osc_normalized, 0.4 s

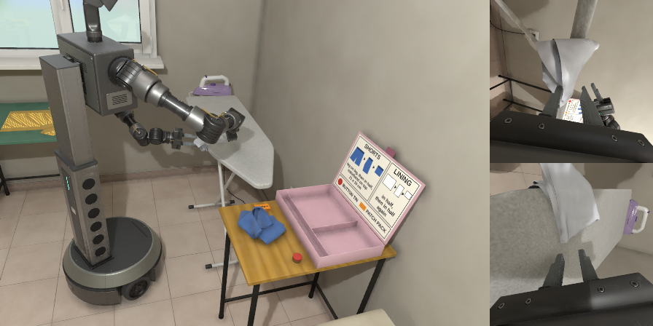R 578 -325 144, 45 57 -68, 21 67 71, 28. L 458 -186 85, 81 -57 -13, 13 -5 99, 35. Base. Camera -648 -1543 1049, 64 56 -53, 70 -71 9

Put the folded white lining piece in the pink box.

[-0.037, 0.001, 0.097, -0.052, 0.018, 0.001, 0.49, -0.092, 0.093, -0.051, 0.025, 0.042, 0.000, 0.09, 0.000, 0.000, 0.000]
